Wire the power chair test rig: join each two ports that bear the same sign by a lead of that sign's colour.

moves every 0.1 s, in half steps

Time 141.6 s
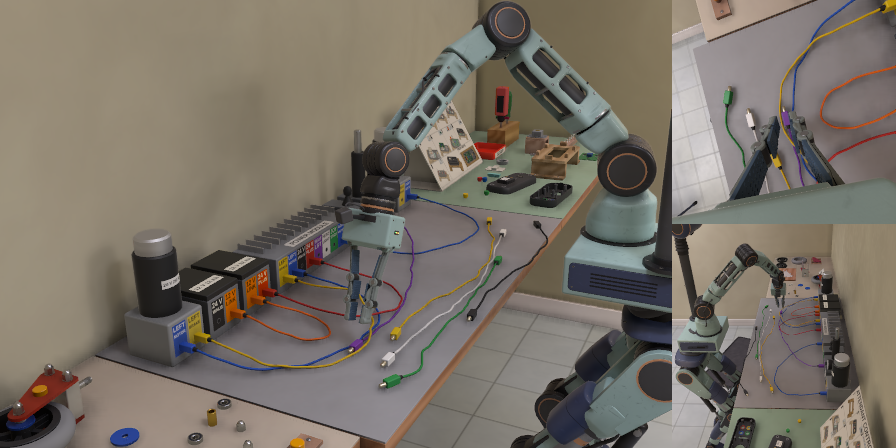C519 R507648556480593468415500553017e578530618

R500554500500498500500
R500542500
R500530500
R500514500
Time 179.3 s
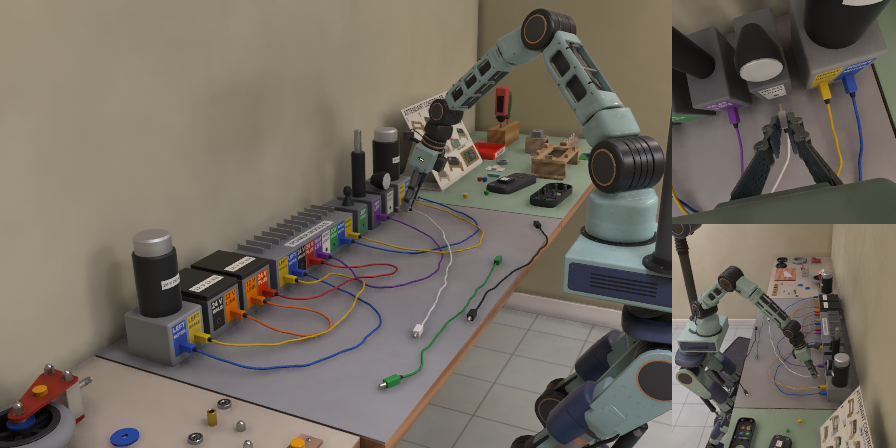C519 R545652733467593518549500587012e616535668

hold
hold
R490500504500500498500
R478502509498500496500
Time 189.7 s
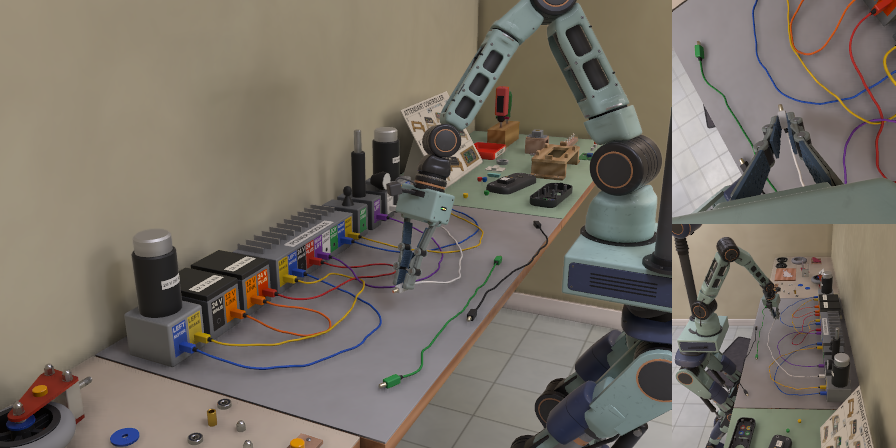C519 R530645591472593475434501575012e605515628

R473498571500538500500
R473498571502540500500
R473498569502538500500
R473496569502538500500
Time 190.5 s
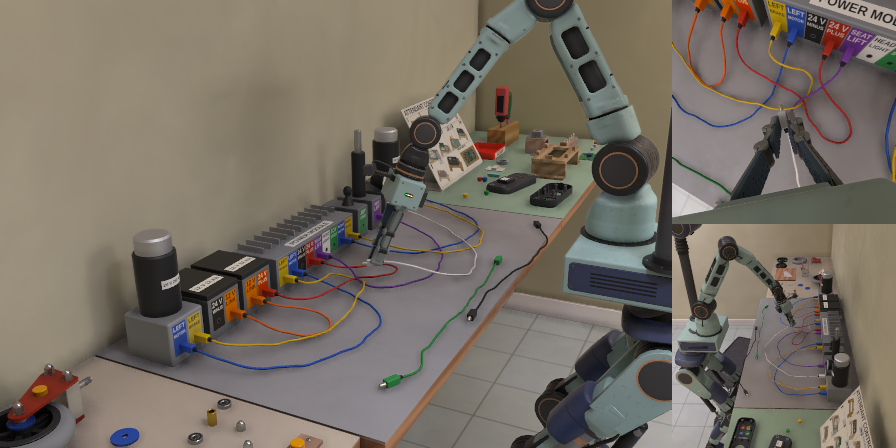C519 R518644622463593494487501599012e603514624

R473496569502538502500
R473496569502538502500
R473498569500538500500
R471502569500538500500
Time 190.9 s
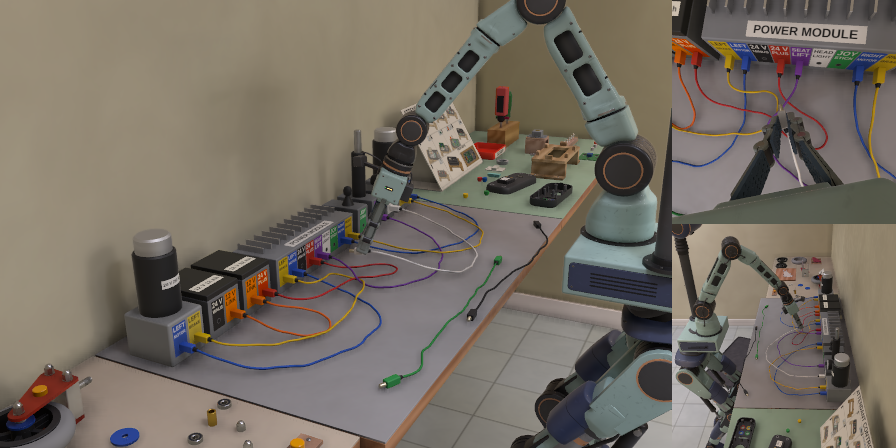C519 R512644637463593505516500599012e598516622

R469506571500538500500
R466516565502538500500
R464528557502534502500
R468536541502524502500
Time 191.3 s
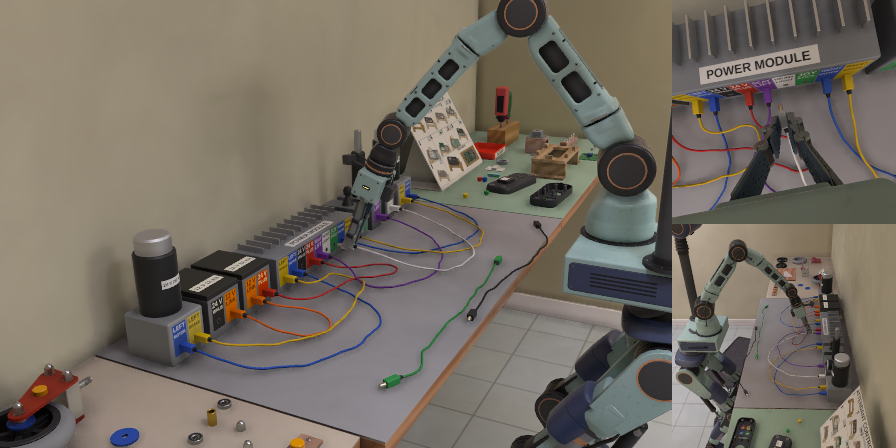C519 R504647651466593516542500591012e589522620

R475538525500516500500
R486524511500508500500
hold
R500498500
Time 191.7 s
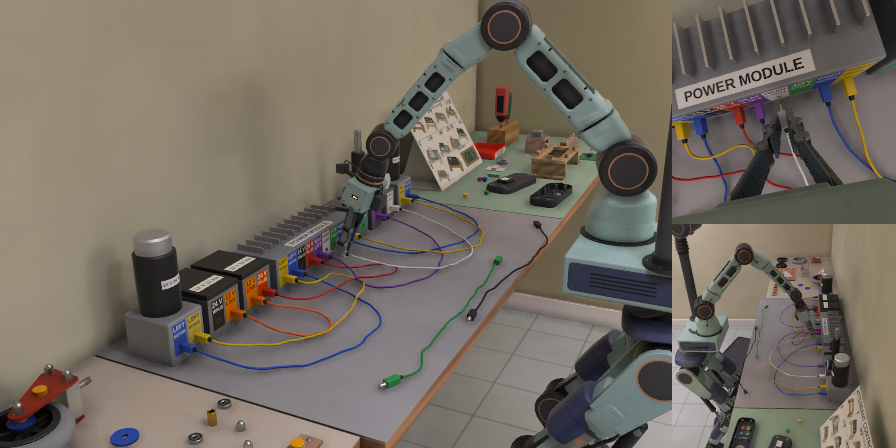C519 R501653655468593518549500587012e583526619

hold
hold
R494498506
R488498510
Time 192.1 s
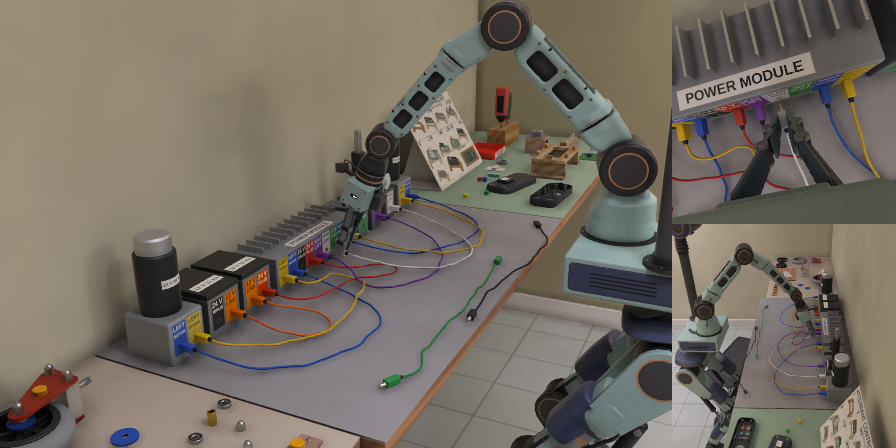C519 R500652656467593518549500587012e583526620

R486498511
R486500509
R488500506
R490500504
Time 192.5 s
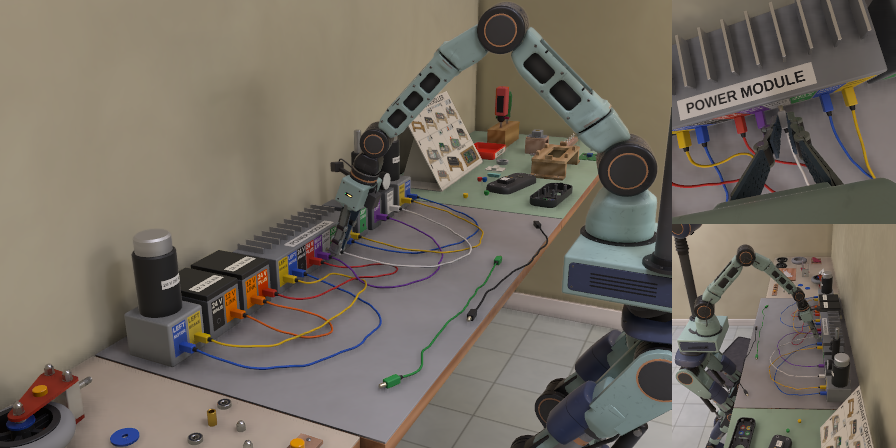C519 R498652657468593518549500587012e581528621

R490496504
R492496504502500502500
R494498502
R494500504
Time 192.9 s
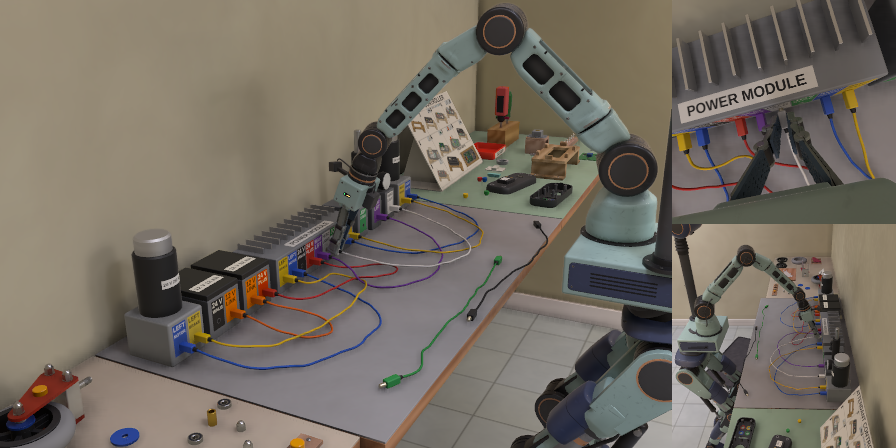C519 R497652658468593519549500587012e581529621

hold
hold
R490500506
R484500509500500504500
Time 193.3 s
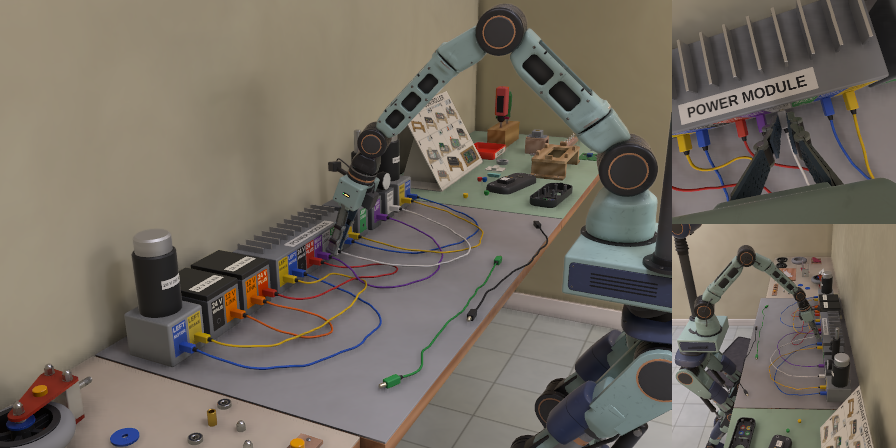C519 R496652658468593518549500587012e580529621

R482500511
R482500509502500504500
hold
hold
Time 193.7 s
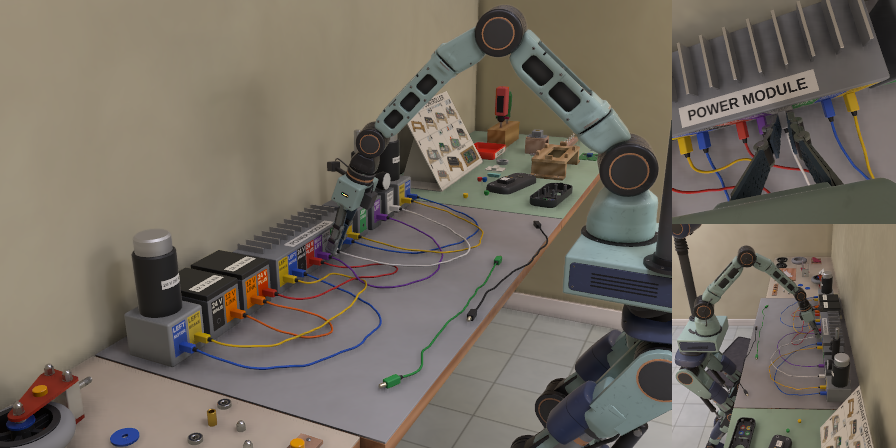C519 R496652658468593518549500587012e580530622

R492500504502500502500
R500500500500500500500
R502500498
hold
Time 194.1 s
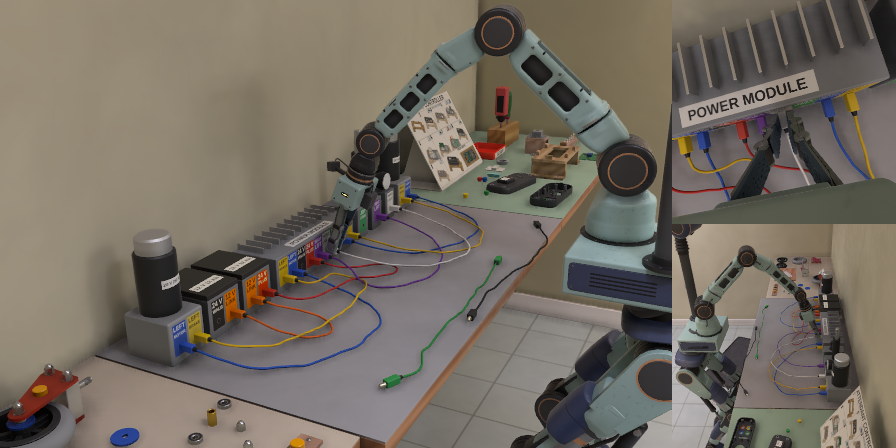C519 R496652658468593518549500587012e580529621

hold
R500500500500500500513
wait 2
R500496500
R508478496
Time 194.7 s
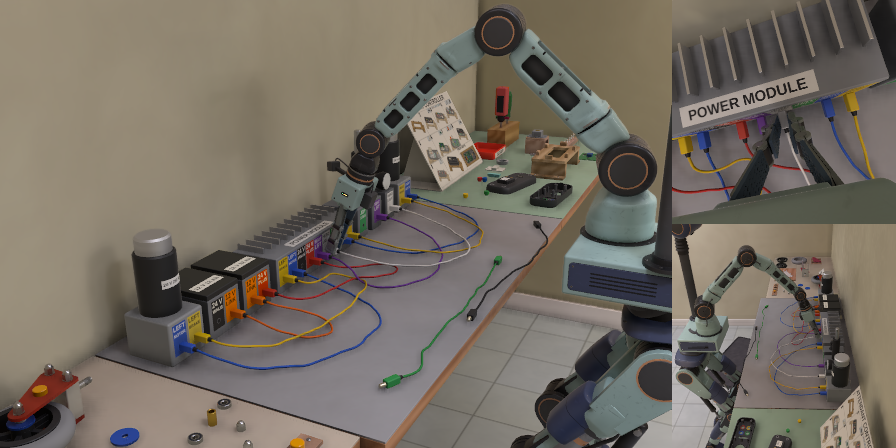C519 R496652658468593518549500587019e580529621

R520458489
R535446481
R551444472
R561452466
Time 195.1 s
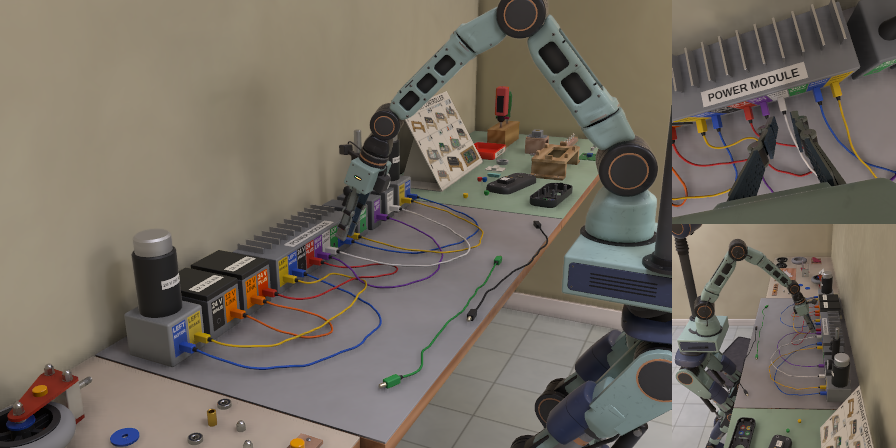C519 R504640653467593519549500587025e589521617

R563464464
R555476468
R543484476
R524494487
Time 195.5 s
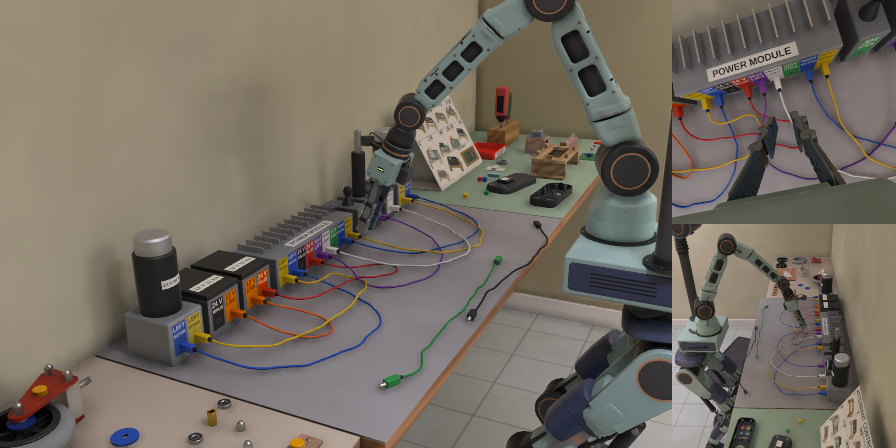C519 R515635647467593519549500587026e601513612

hold
hold
hold
hold
B499503500
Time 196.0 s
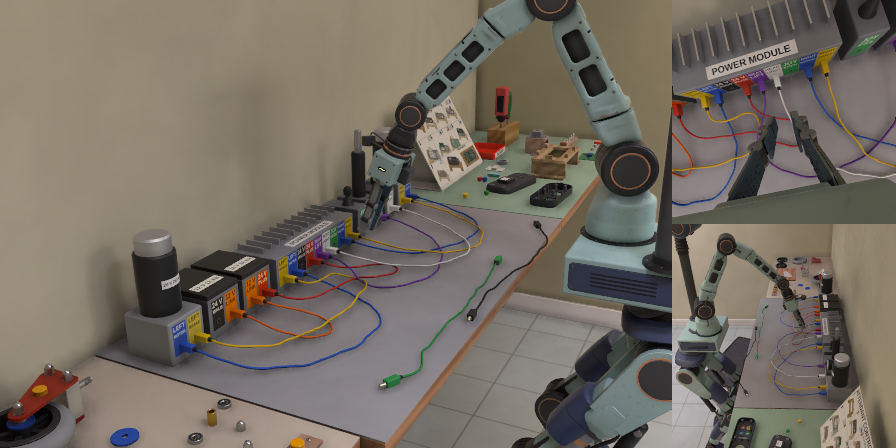C519 R516635647468593518549500587025e601513612

B497508500
B495514500
B493519500
B492523500
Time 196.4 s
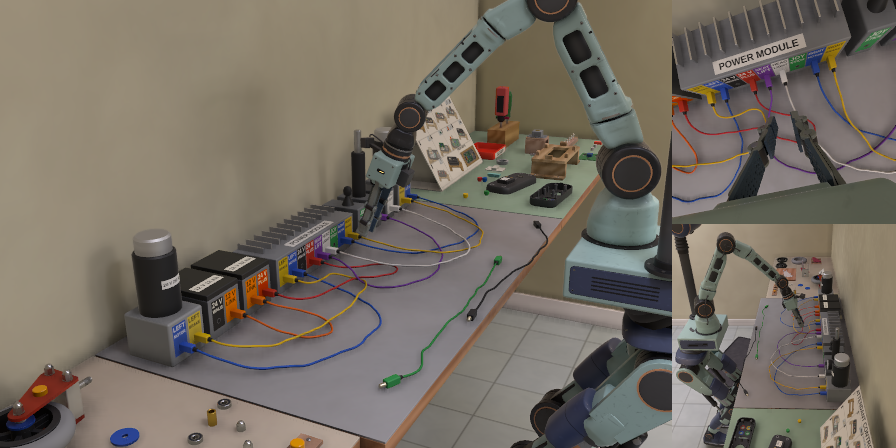C519 R515635641468593518549500587025e600513607

B490527500
B489531500
B488534499
B488535499
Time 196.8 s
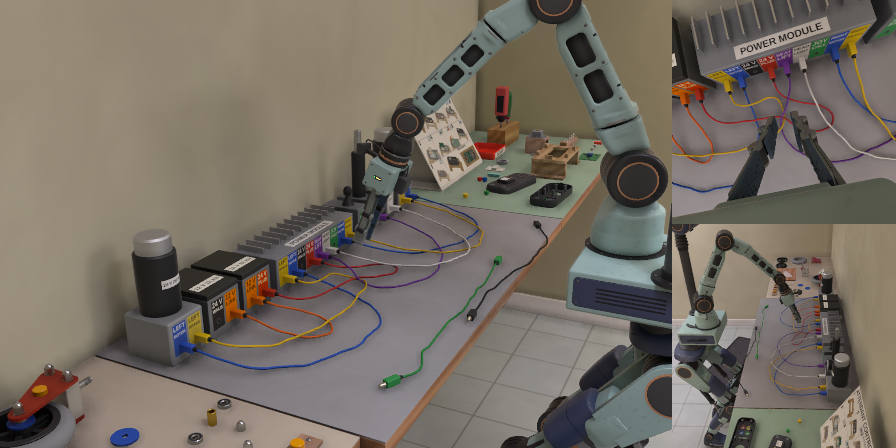C519 R512635628468593518549500587026e598513593

B487536500
B487536500
B487535500
B488532500
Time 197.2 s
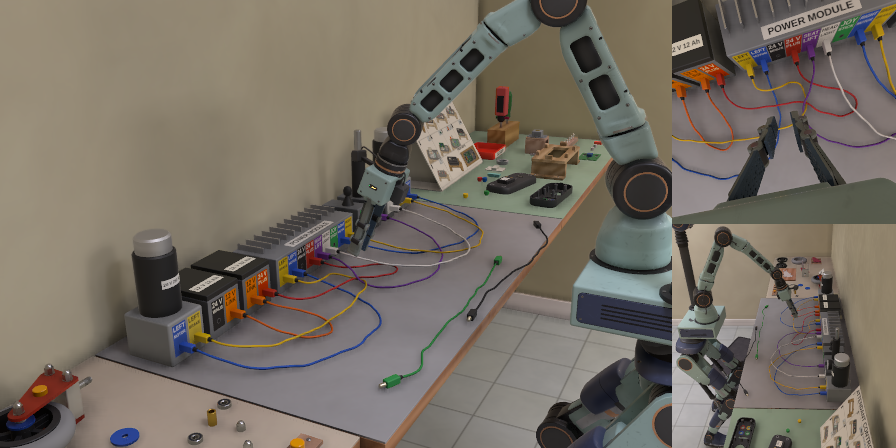C519 R509635611468593519550500587025e595513576

B490530500
B491526500
B492523500
B493518500
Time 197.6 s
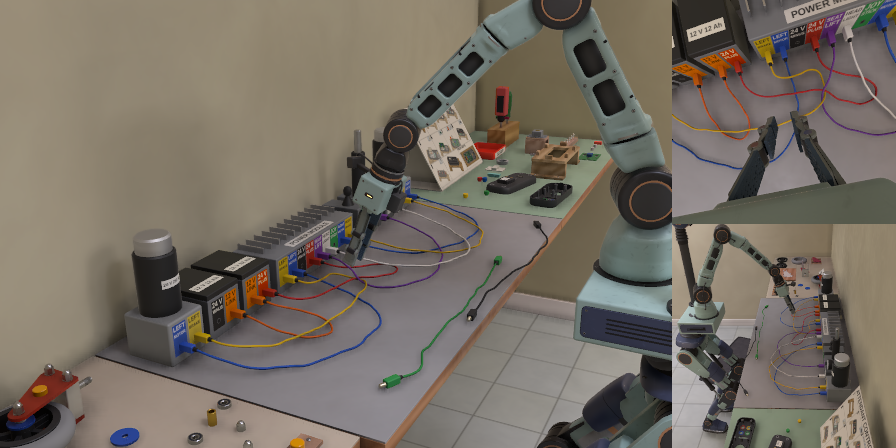C519 R507635599468593519550500587025e593513564

B495513500
B498507500
hold
hold
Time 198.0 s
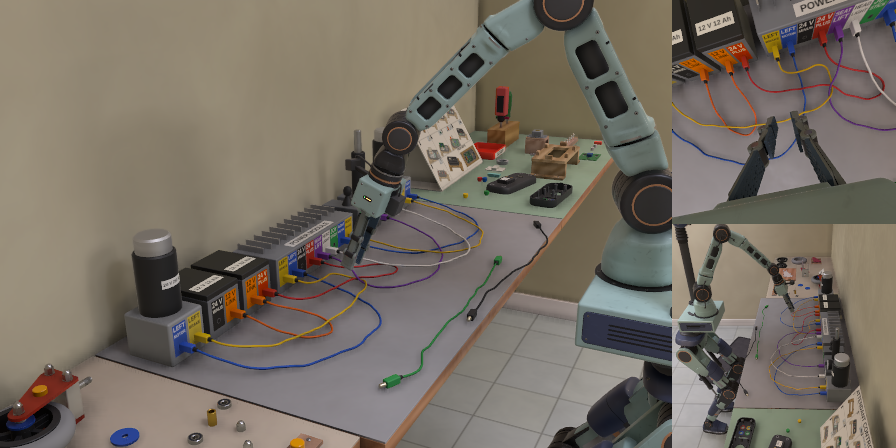C519 R506635595468593519550500587025e592513560

hold
hold
R521502513500510500500
R545504528500520500500
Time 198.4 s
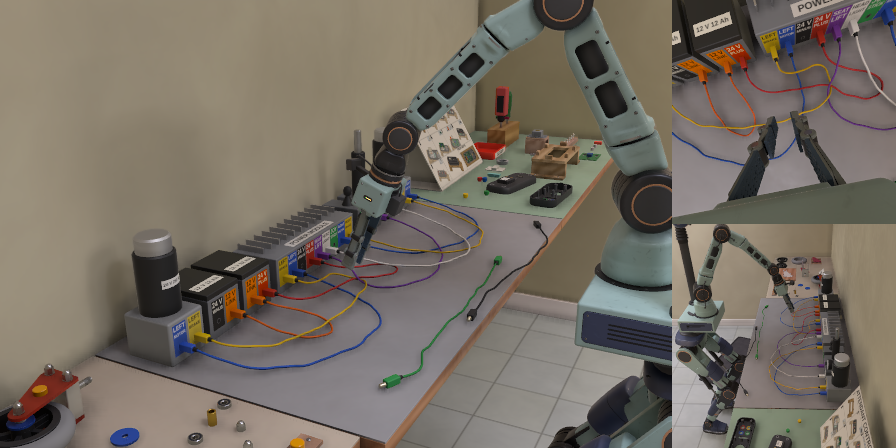C519 R508636596468593520552500585025e592513560

R563506538500528500500
R572506545500534500500
R578508549500538500500
R578506551500538500500
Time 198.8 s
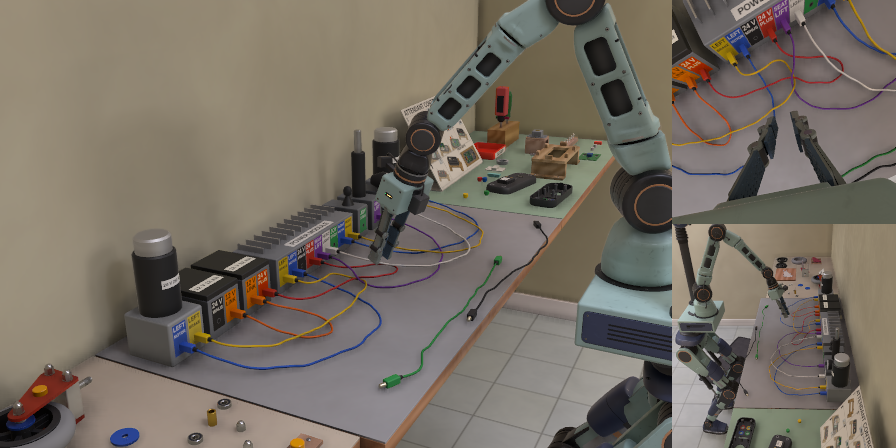C519 R523637606473593526571500570025e597510558

R578508549500536498500
R578508551500538498500
R578508551500538500500
R578508551500536500500
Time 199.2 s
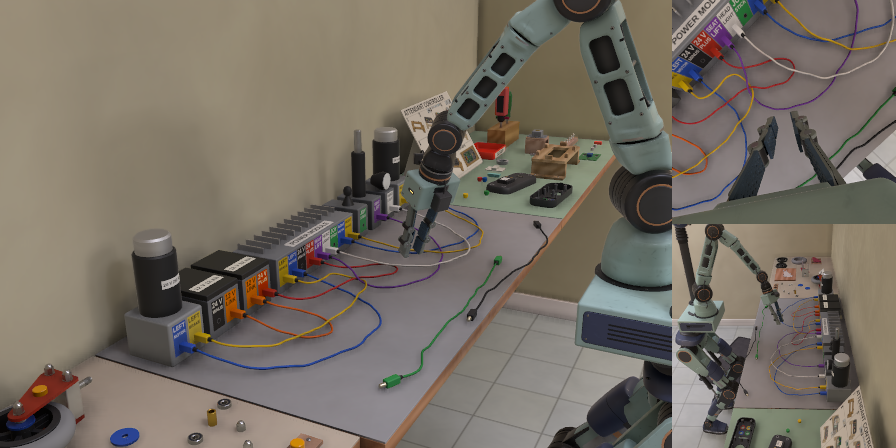C519 R540638617481593532588501548025e600509557

R578508551502536498500
R578508551502538498500
R576506549500538498500
R578506551500538498500
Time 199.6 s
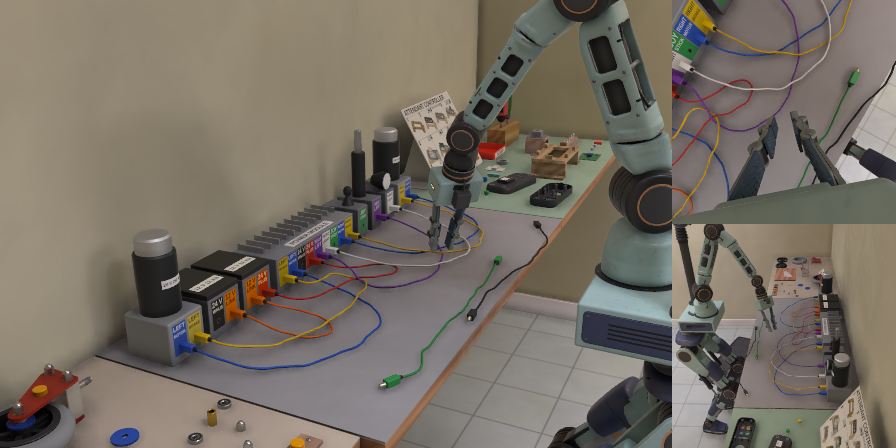C519 R557640628492593536598500522025e601509558

R578508551500536500500
R576508551500536500500
R576508551500536498500
R576506551502536498500
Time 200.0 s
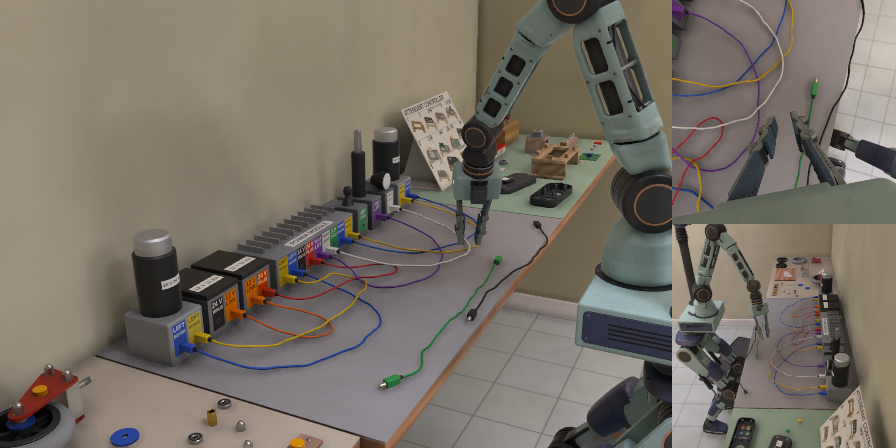C519 R574641639502593537600500494026e599510562

R576506549502536500500
R572506547500534500500
R560506540500528500500
R543504528500522498500
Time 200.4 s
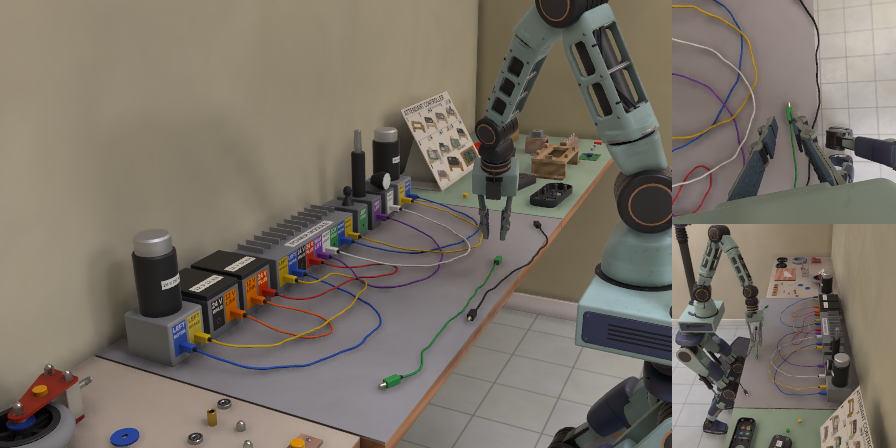C519 R589643649511593535595500470025e597512568

R523502515502512498500
hold
hold
hold
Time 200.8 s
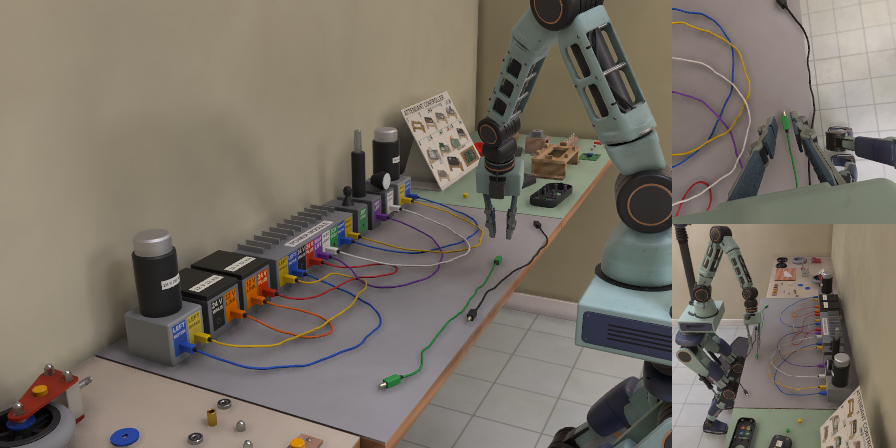C519 R592643651513593535594500465025e596513569

R496524496500504500500
R492546494500508500500
R492558494500510500500
R494556496500508500500
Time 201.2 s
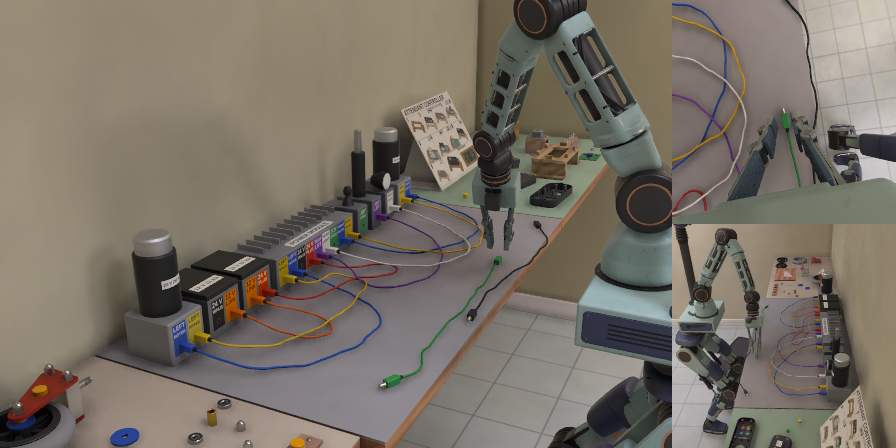C519 R590651650515593535592500460025e588517572

R498546498
R496532498
R500516498
hold
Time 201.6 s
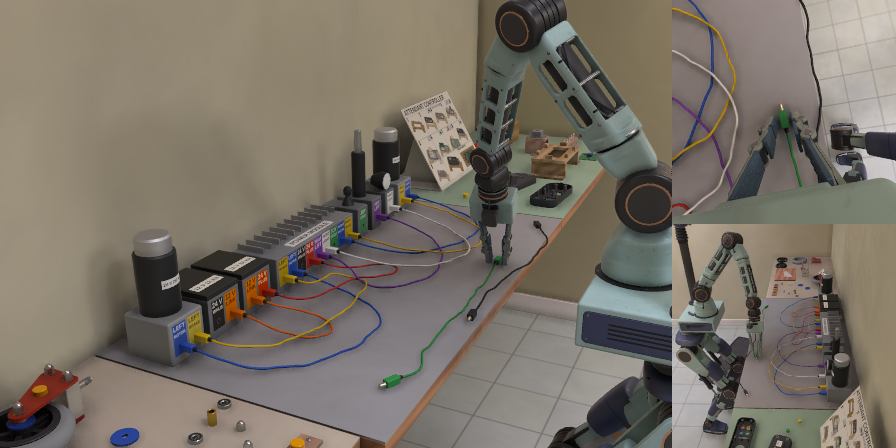C519 R590659650516593534591500459025e583521576

hold
hold
R500500500500502500475
hold
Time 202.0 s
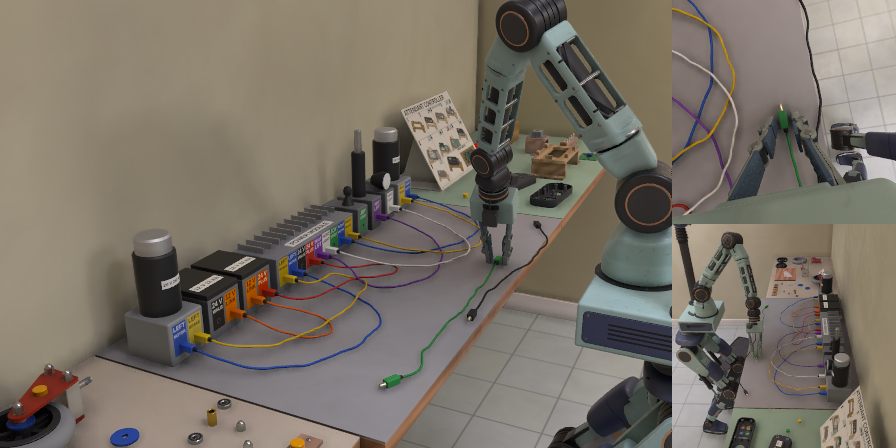C519 R590659650516593534591500458025e583521576

hold
hold
hold
hold
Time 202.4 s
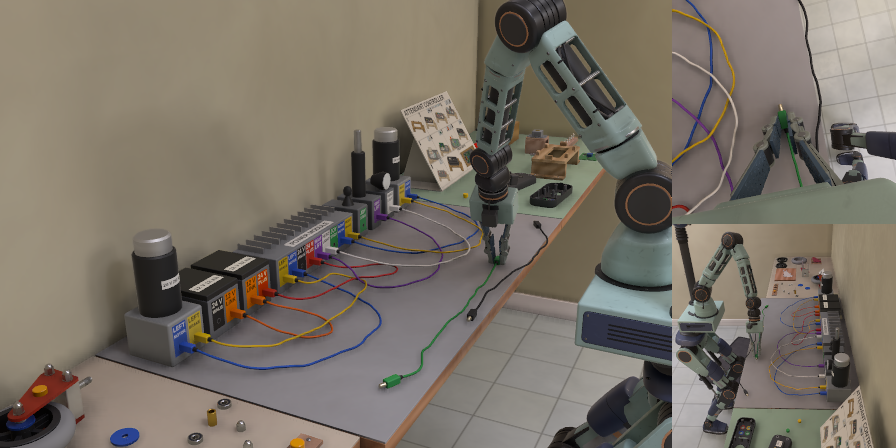C519 R590659650516593534591500458013e583521576

hold
hold
hold
hold
R498474500500490500500
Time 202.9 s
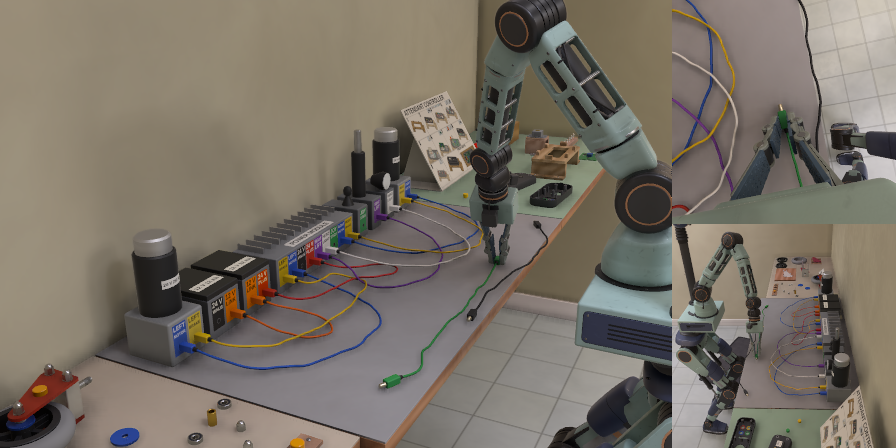C519 R590659650516593534591500458012e583521576

R494448504500478500500
R484444511500472500500
R471454523500466500500
R459468532500464500500
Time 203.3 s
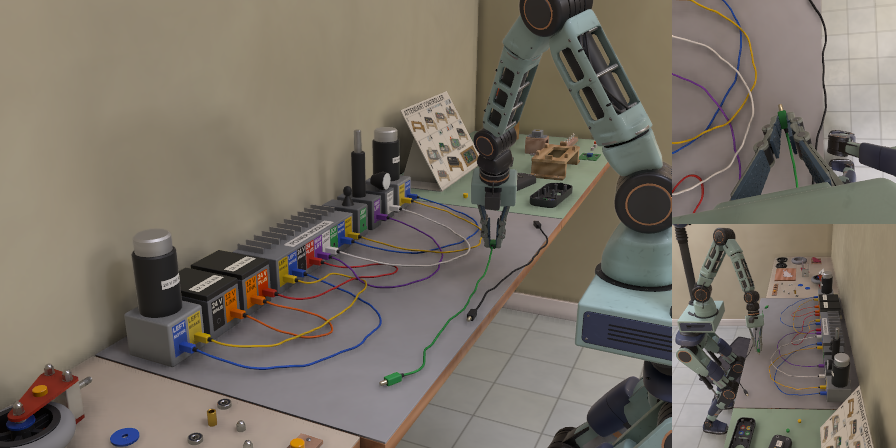C519 R586648652509593537597500477012e594514573

R451480538500464500500
R446490542500464500500
R442496544500464500500
R442496544500464502500
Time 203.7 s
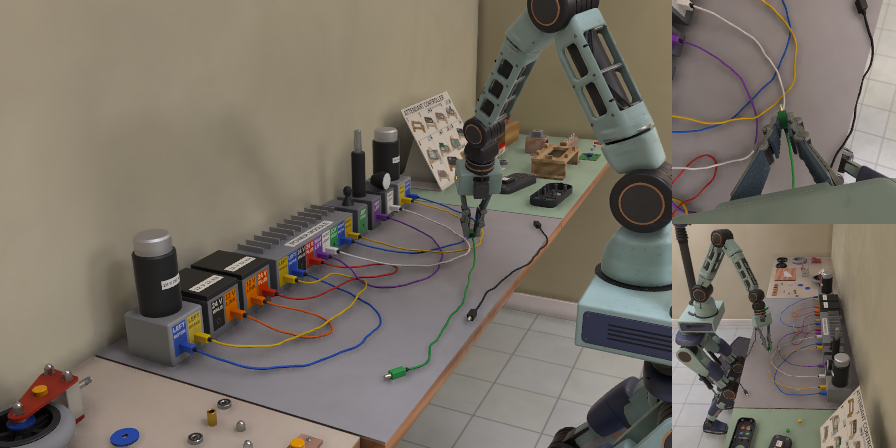C519 R575645661499593537600499505012e597515580

R442496542500464502500
R440496544500462502500
R440496544502464502500
R442498544502464500500
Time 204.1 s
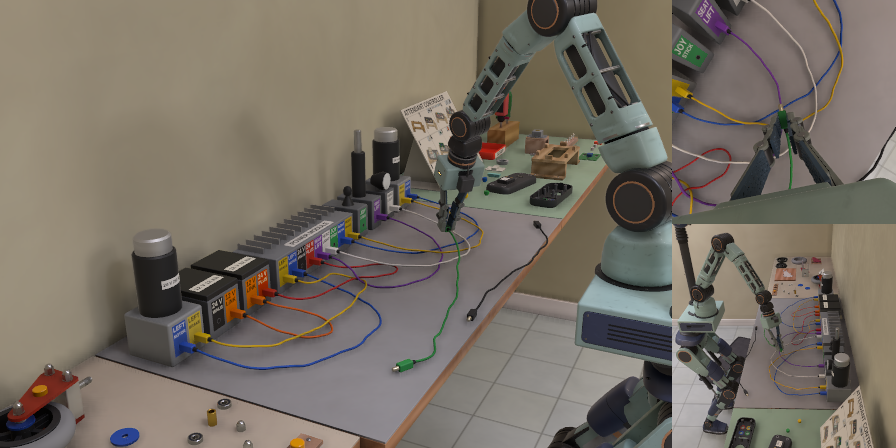C519 R562645670489593535595500532012e600518590

R442498544500464500500
R442496546500462502500
R442496546500464502500
R442496544502464502500
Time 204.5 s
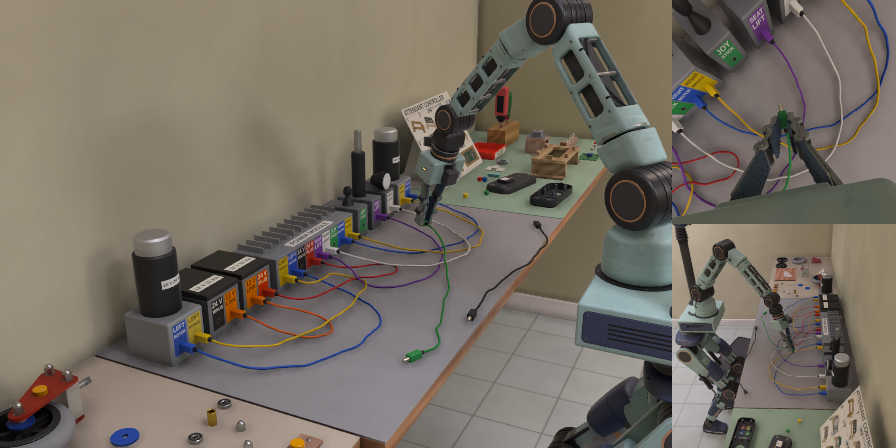C519 R549644680479593531583500556012e602524601

R440498544502464502500
R442500544500464500500
R440506546500464500500
R442520544502466502500
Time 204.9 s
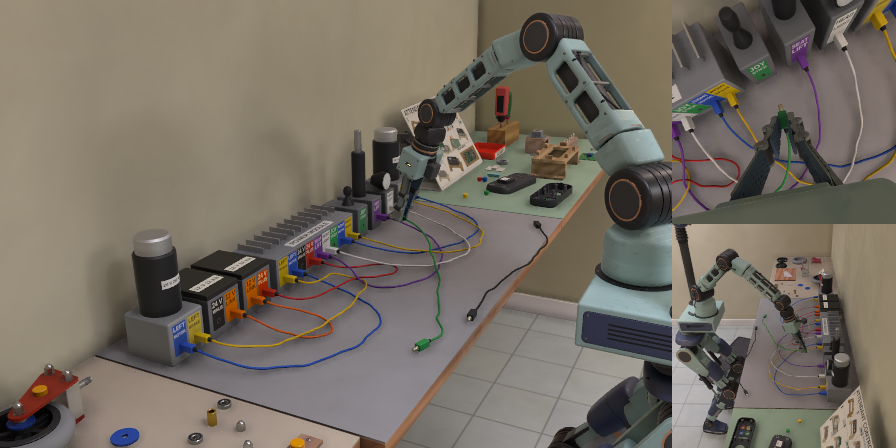C519 R536644690472593523564500577012e602535614

R446530540502468502500
R457536530502478502500
R471534519502486502500
R484520507
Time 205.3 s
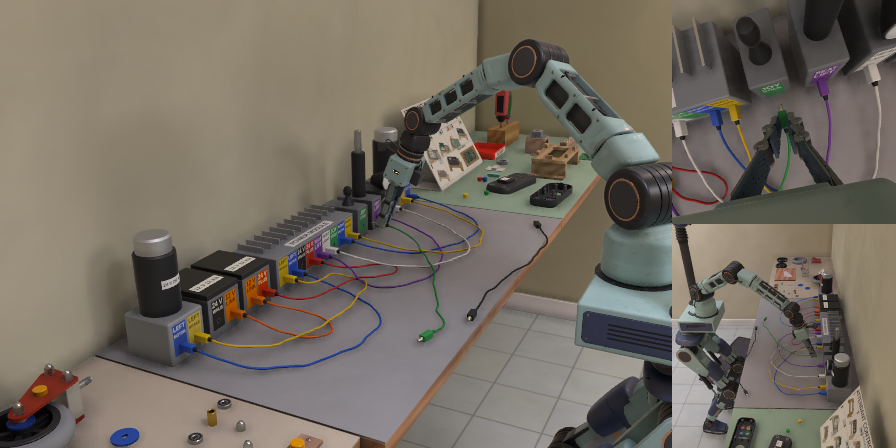C519 R526651697468593518549500587012e599548623

R496508502
R500500498500500500500
hold
hold
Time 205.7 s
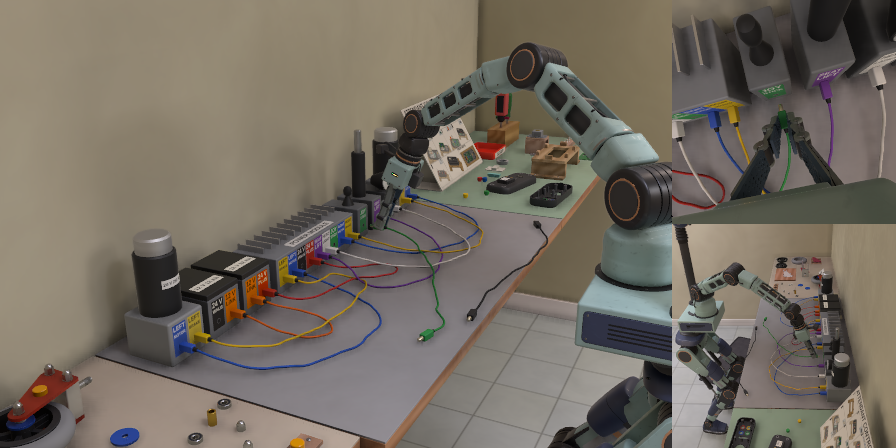C519 R526652697467593519549500587012e599548623

R488500504
R476500507
R476502507
R484500509
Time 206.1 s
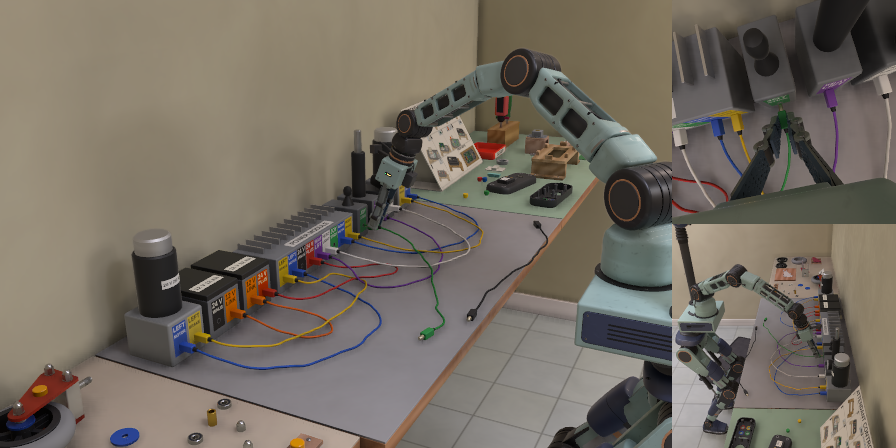C519 R522652698467593518549500587012e596551623

R488500506
R490500506
R492496504
R494494504502500502500
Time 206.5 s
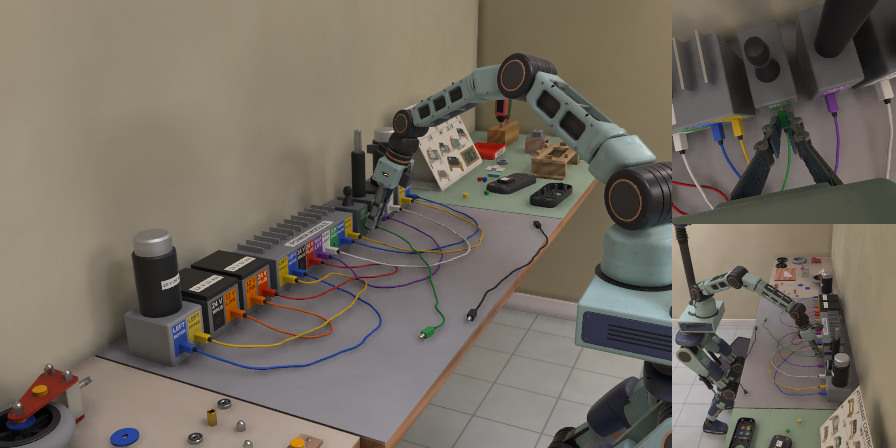C519 R520653699468593518549500587012e595553624

R494496504
R494498504
hold
R496498502
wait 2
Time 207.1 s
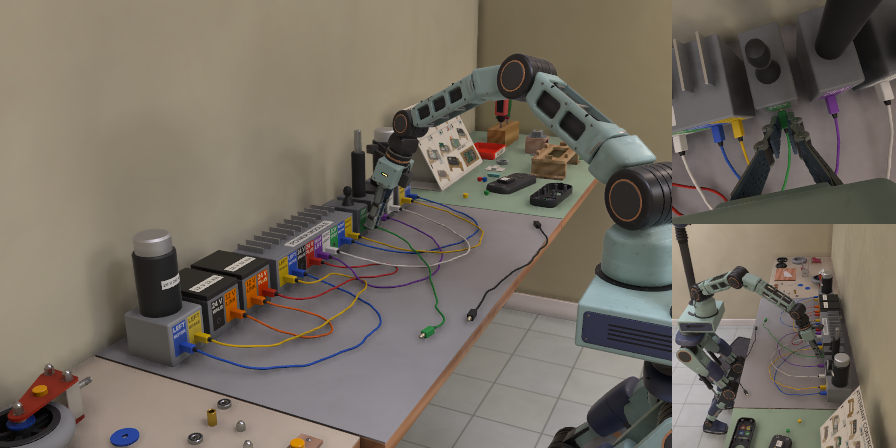C519 R520653699467593519549500587012e595554624

R490500504
R486500507502500504500
R484500509
R486500507
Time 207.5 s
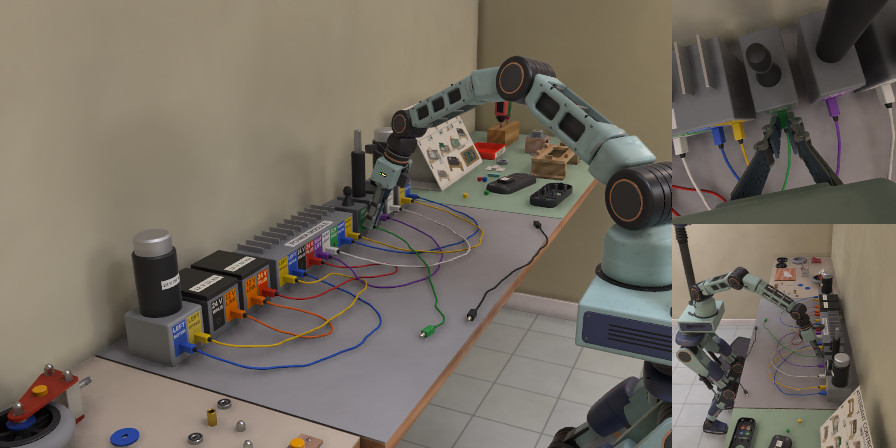C519 R519653700467593518549500587012e594555624

R484500509
hold
hold
R494500502502502502500
R500500498500502502500
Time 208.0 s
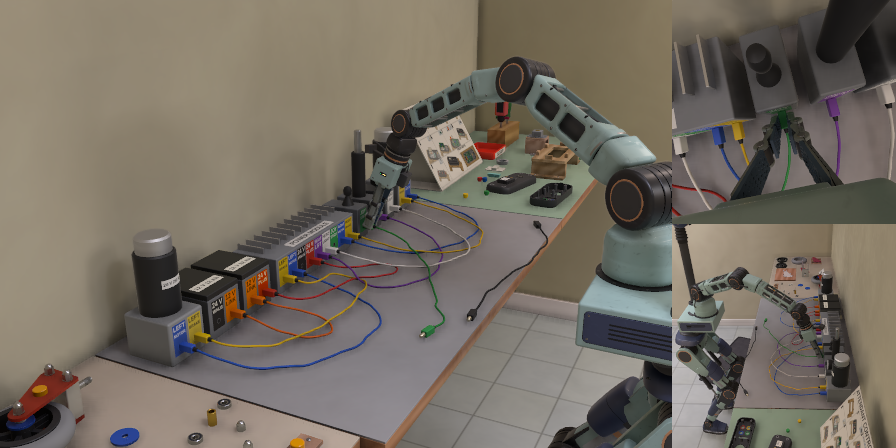C519 R519653700467593518549500587012e594555624

R502500498
R502500498500500500500
hold
hold
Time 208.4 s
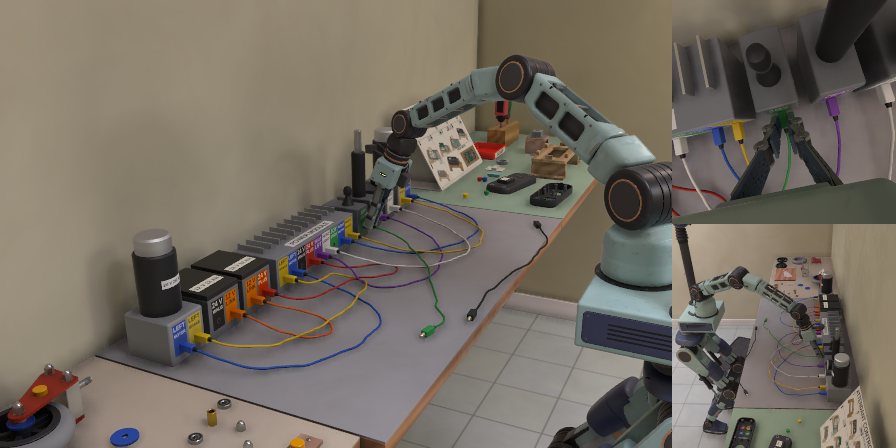C519 R519653700467593519549500587012e594554624

R500500500500500500513
hold
hold
R500494498500498500500
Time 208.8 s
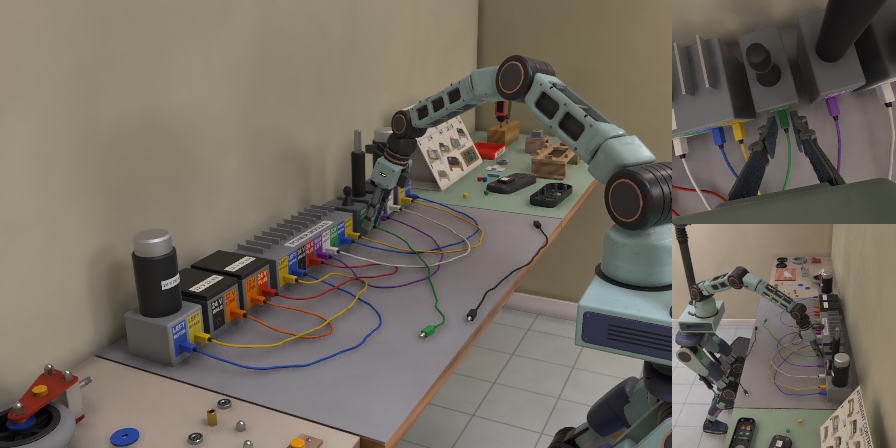C519 R519653700467593519549500587025e594554624

R508472492498492500500
R515450477498484500500
R522448449500474500500
R521462417500468498500
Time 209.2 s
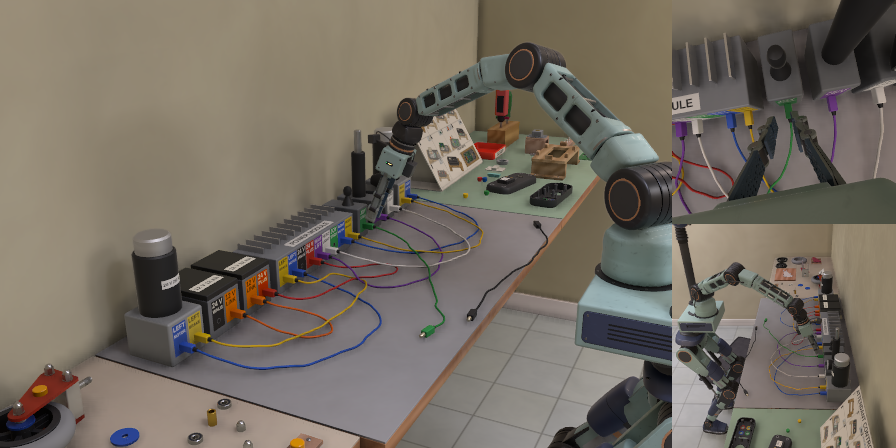C519 R522644694465593515539500592025e600547622

R520480399500468498500
R518494393500468500500
R516500391498470500500
R514502391498470498500e537462477
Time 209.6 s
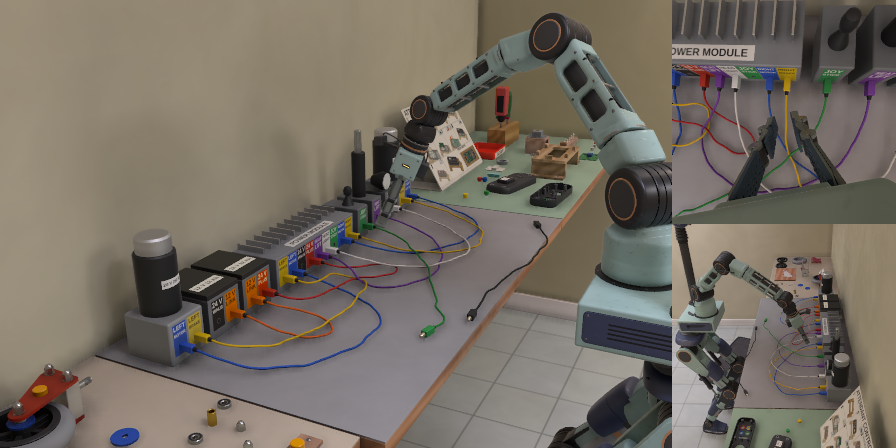C519 R526642672463593507516499599025e609533615

R514504391498470498500e535466477
R516502393498470500500
R516502391498470500500
R516502391498470498500
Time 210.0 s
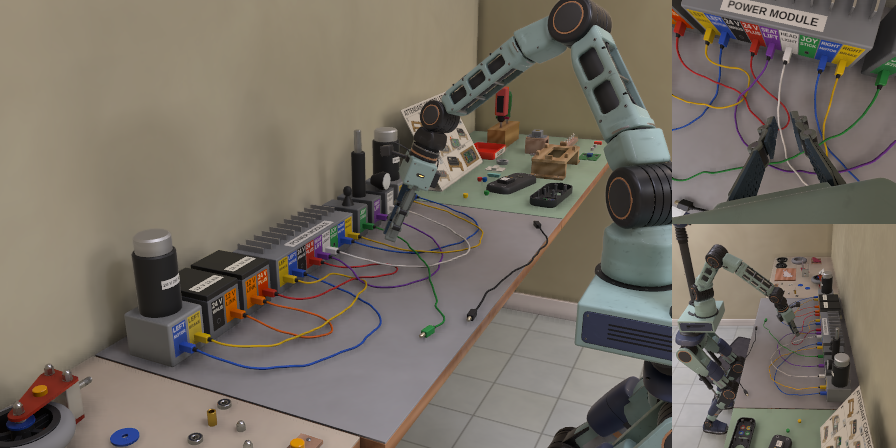C519 R529642648462593498494499600025e615526609

R514504393498472498500
R516504393498472500500
R516502391498470500500
R516502391498470498500
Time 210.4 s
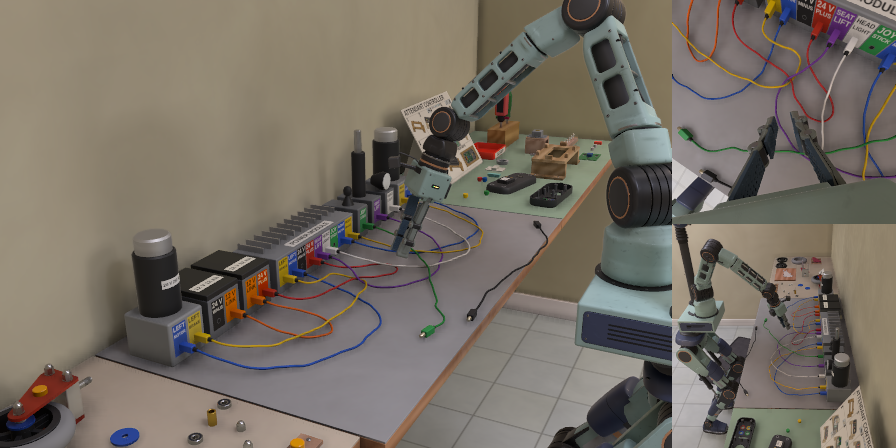C519 R533642624464593490472499596025e619520603

R514502393498470498500
R514502391498470500500
R514502391498470500500
R514502391500470500500
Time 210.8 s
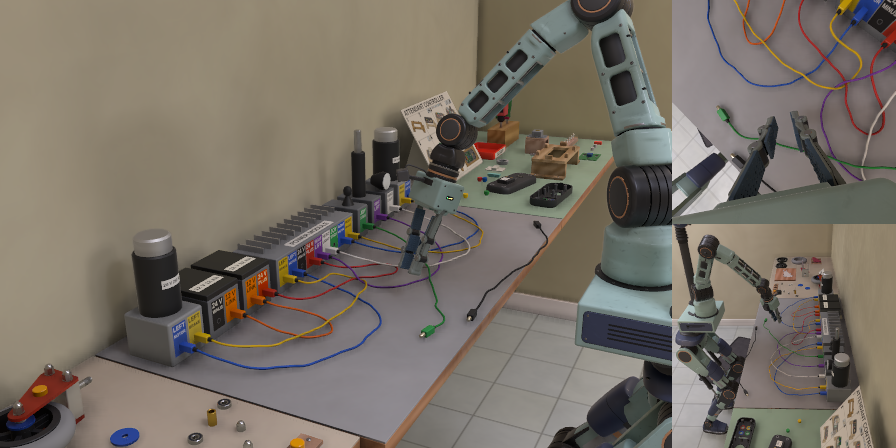C519 R536643600467593482451500587025e620517597

R514502393498472500500
R514502393498472500500
R514502395498472500500
R514502399498472498500
